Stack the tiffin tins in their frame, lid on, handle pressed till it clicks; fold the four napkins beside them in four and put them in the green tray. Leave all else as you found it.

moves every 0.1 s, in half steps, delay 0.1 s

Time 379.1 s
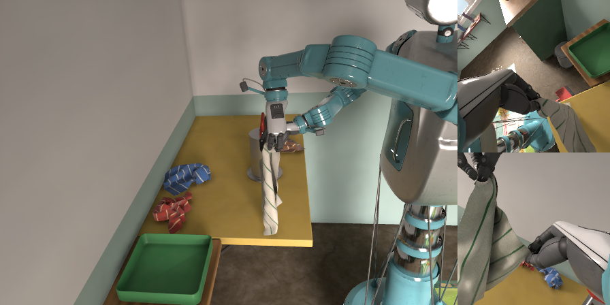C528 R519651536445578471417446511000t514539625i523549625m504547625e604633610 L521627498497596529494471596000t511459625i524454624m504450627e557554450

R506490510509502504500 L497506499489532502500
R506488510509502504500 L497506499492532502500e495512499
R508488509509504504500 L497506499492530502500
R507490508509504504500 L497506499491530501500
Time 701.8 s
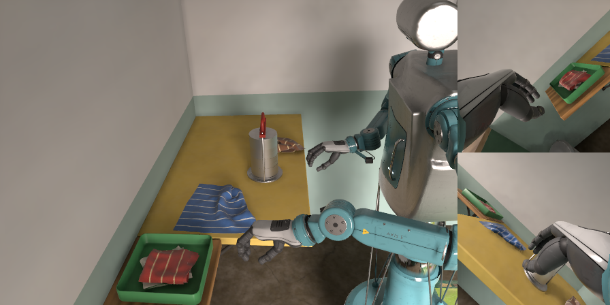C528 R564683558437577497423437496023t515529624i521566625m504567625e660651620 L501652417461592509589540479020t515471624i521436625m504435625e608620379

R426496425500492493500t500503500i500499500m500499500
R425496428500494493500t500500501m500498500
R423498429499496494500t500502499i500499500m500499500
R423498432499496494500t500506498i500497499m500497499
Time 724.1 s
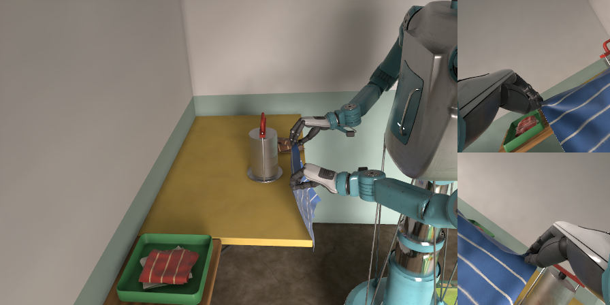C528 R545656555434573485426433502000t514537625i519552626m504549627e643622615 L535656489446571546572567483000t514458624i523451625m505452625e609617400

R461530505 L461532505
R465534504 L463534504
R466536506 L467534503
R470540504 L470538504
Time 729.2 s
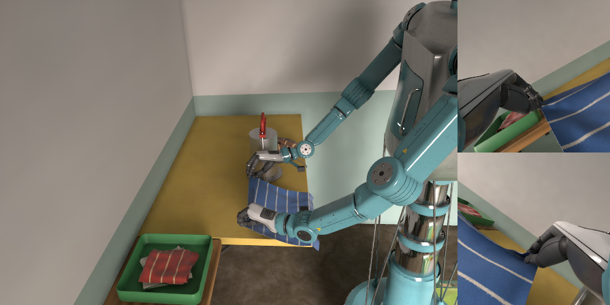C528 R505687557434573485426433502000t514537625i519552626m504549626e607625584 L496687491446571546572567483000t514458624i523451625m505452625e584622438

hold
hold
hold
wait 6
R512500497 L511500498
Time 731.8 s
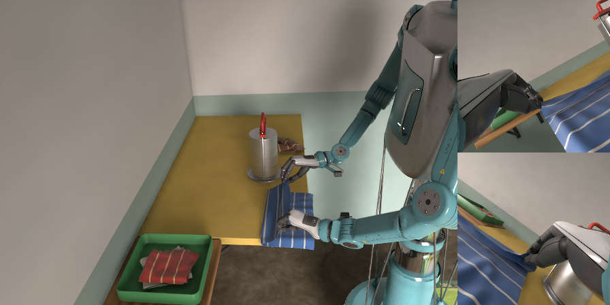C528 R538693553433573485426433502000t514537625i519552626m504549627e634632595 L527693487446571545572567483000t514458624i523451625m505452625e604628420

R530522496 L530522496
R530520496 L527520495
R527520495 L524520497
R524518497 L522520498
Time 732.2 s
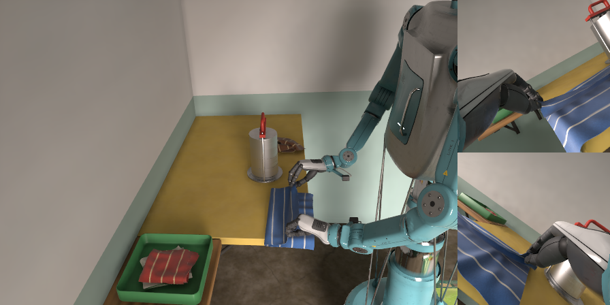C528 R545698552433573485426433502000t514537625i519552626m504549626e637633594 L533698486446571546572567483000t514458624i523451625m505452625e607629421

R521518497 L521518499
R520518498 L520516498
R517516497 L517516497
R515514498 L512514497
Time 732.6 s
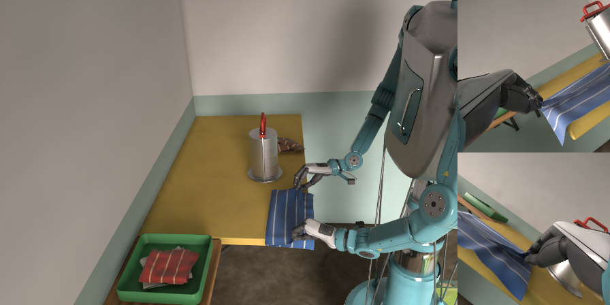C528 R550702551433573485426433502000t514537625i519552626m504549626e638634593 L538702486446571546572567483000t514458624i523451625m505452625e609631422

R511510498 L511512498
R504506500
hold
hold
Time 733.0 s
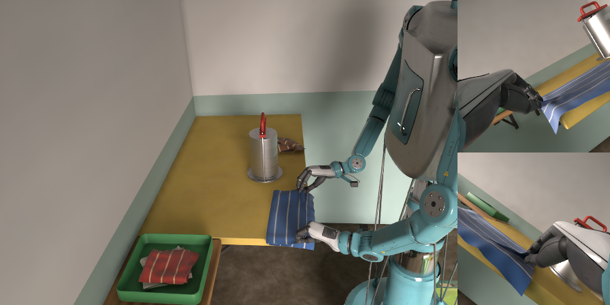C528 R552704551433573485426433502000t514537625i519552626m504549626e639634592 L540704485446571546572567483000t514458624i523451625m505452625e610631424

hold
hold
R506500499e499498505 L504502500
R513502499 L508502498
R516502500 L509502499
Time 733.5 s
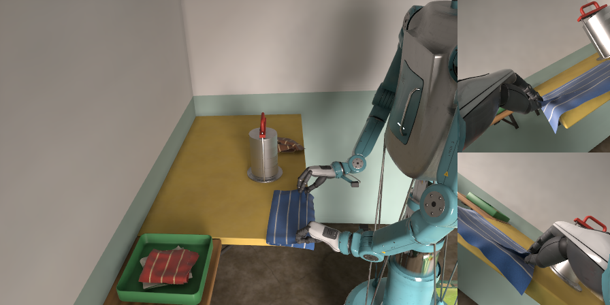C528 R553704551434573485426433502000t514537625i519552626m504549626e639634592 L541704485446571546572567483000t514458624i523451625m505452625e610631424

R515502498i501486495 L509502499
Rt502515495i501491497m500497497 Lt502490496i497507497m500501499
R503500501t501509497i501496498m500500498 L502498499t502495498i498502498m500498499
Rt500499499i500506500m500509499 Lt501506500i499493500m500491501
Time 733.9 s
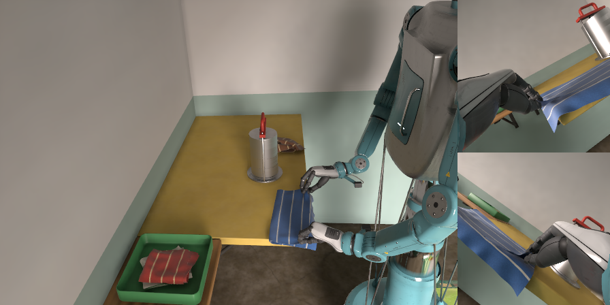C528 R555704551433573485426433502000t515537626i521551626m504549626e640634592 L542705485446571546572567483000t513458624i523450626m504452625e611631423

R500498500t500492499i500512500m501515499 L500498500t502513500i499486500m500488500
Rt500489499i500518500m501516499 Lt502516500i498483499
Rt500491500i500510499m501510500 Lt501511500i499489500m500491500
Rt500497500i500503499m500503500 Lt500504500i500497500
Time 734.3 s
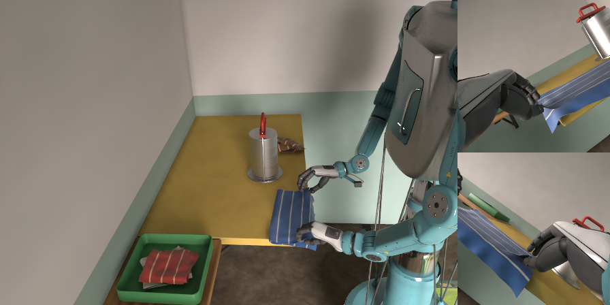C528 R555704551433573485426433502019t515530624i521565626m504564625e640634593 L542704485446571546572567483017t515470624i521436625m504440625e611631423

hold
Ri500498500 Lt500499500
Rm500499500
R502500499 L500498500m500499500
R509496499 L508496498
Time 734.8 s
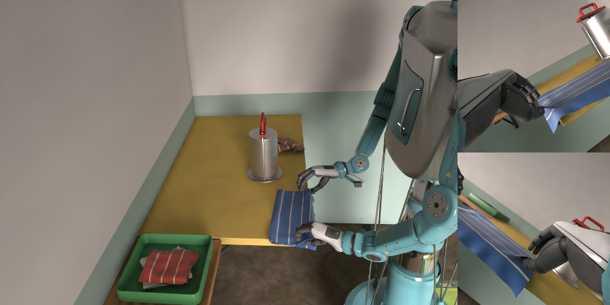C528 R555704551433573485426433502021t515529624i521565625m504565625e640634593 L542704485446571546572567483021t515471624i521435625m504436625e611631423

R518492499t500499500i500501500m500501500 L517492497i500499500m500499500e506494483
R526488496 L527488495
R530484496t500498500i500502500m500502500 L533484497t500502500i500498500m500498500
R533476497 L532478495
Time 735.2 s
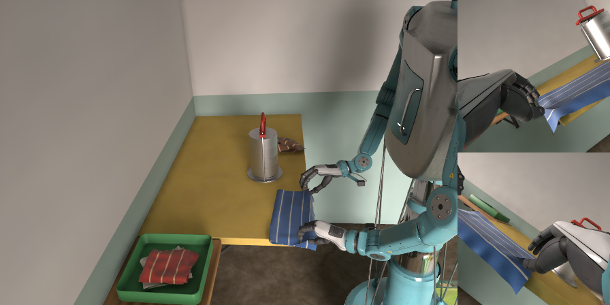C528 R558703550434573485426433502021t515529624i521565625m504565625e644634595 L546702485446571545573567483021t515471624i521435625m504435625e613630420

R533470497t500497500i500503500m500502500 L527472495499504503500t500503500i500497500m500497500
R530462503 L518464492498514504500t500503500m500497500
R524456509m500502500 L510458489496524505500t500503500i500497500m500497500
R519458512502502499500t500499500e523482535 L504460486494530506500t500503500m500497500
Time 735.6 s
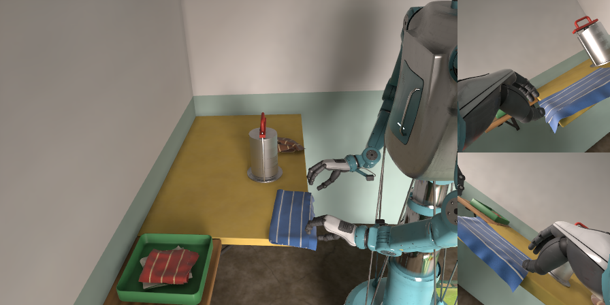C528 R565696550434573485426433502026t515526624i521568625m504567625e651632600 L552697483447571547571567479027t515474624i521432625m504432625e616627412

R514462515t500499500i500501500m500502500e518482531 L502468487494532506500t500503500i500497500m500497500
R510466517503502501500 L499472487494532506500
R511466519 L499472487495532508500t500503501i500497500m500498500
R511462519503502501500 L496472486497534506500m500498500
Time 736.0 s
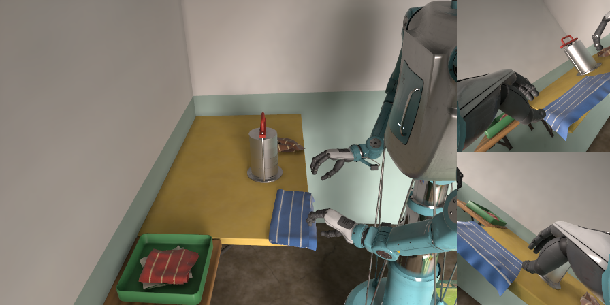C528 R569688553434574487425434502029t515525624i521569625m504569625e656628606 L552689481455571555561569461033t515477624i521429625m504429626e610619403

R512456521 L495472487499534505500t500503500i500497500m500497500
R513454522503502501500 L492472486498532504500
R514452524503504501500 L487472487499532505500
R513450525503504501500 L483472487499532505500t500502500i500498500m500498500
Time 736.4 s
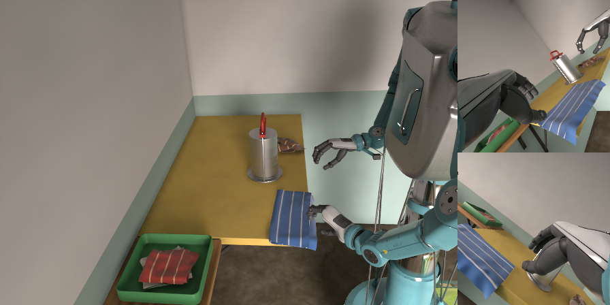C528 R572679558434574489425434502029t515525624i521569625m504570625e660623613 L552683478466570563546570446039t515480624i522426625m504426626e602611398

R514450527504504500500 L481472488499532505500t500503500i500498500m500498500
R512450528505504501500 L477472488499532505500
R513450530505504501500 L475474489499534505500i500498500m500498500
R512448532504504500500e503460536 L471476490499534505500t500502500
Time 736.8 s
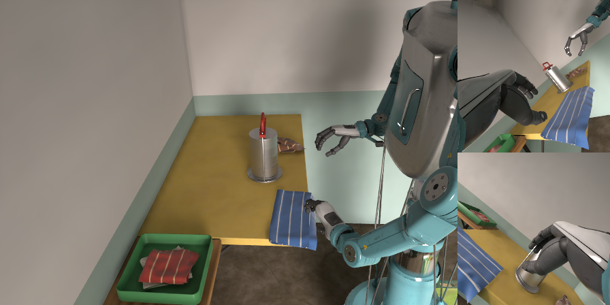C528 R575668564434574493425434502029t515525624i521569625m504570625e664616619 L548677476479570568529571436044t515483624i522424625m504424626e593604398

R510448533504504500500 L466478490499532505500i500498500m500498500
R509446534505506501500 L464478491500532504500t500502500
R510448533505506501500 L464480491500532504500i500498500m500498500
R507456528504504500500 L468484493500526504500
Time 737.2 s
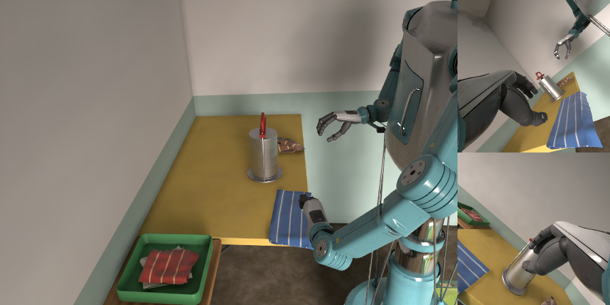C528 R577656571433575498425433502029t515525624i521569625m504570625e665607627 L542672474493570571509572431047t515484624i522422625m504422626e583601403

R505468520503504501500 L476490495501518502500
R503484512 L487494498501510502500
hold
hold
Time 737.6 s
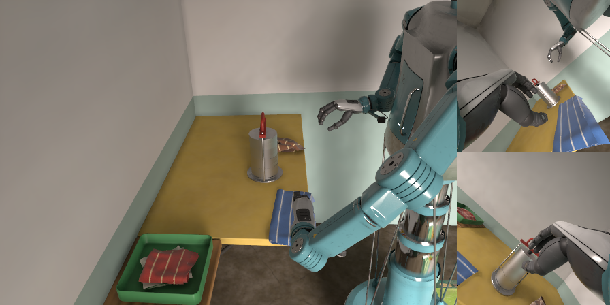C528 R578649576433575502425433502029t515525624i521569625m504570625e665601631 L537669473502569572498572431049t515485624i522421625m504420626e577602411

hold
L500502500
R500508500e500508500 L500508500e502508499
R500520500e502520499 L500522500e506526494
R500534500e503536498 L500536500499500498500e509546492
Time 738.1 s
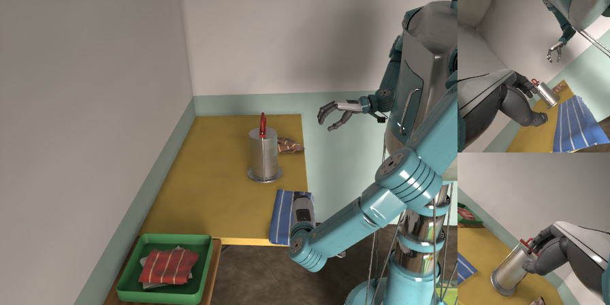C528 R578650576433574502426433503029t515525624i521569625m504570625e665602631 L537670472502569572497572431049t515485624i522421625m504420626e577603411

R500546500e505544497 L500548500e510556497
R500554500e504548495 L499552498e508560502
R500548500e502544496 L500548500e506554499
R500542500502500499500e500540500 L500542500e503546494
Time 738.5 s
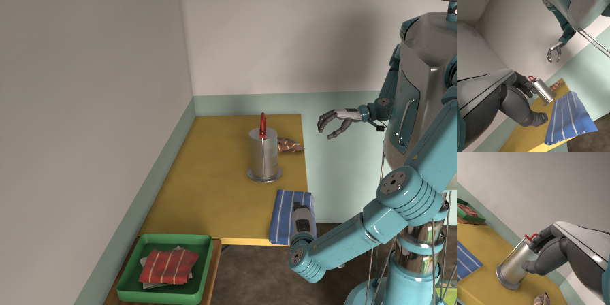C528 R578659576433574502426433502029t515525624i521569625m504570625e666610630 L537680472503569572498572431049t515485624i522421625m504420626e579614411

R500542500e500540500 L500542500e503546494
R500542500e502540499 L500544500e503548494
R500540500e500540500 L500540500e502546492
R500540500e500540500 L500538500e504544491
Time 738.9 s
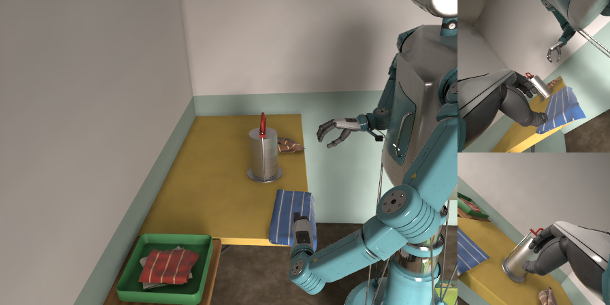C528 R578669576434575502425434502029t515525624i521569625m504570625e666619630 L537689472503570572498572431049t515485624i522421625m504420626e580624410

R500540500e500538500 L500538500e504544491
R500540500e502538499 L500540500e503546494
R500536500e502538499 L499536498e504544491
R500526500e499532503 L500528500e506540483
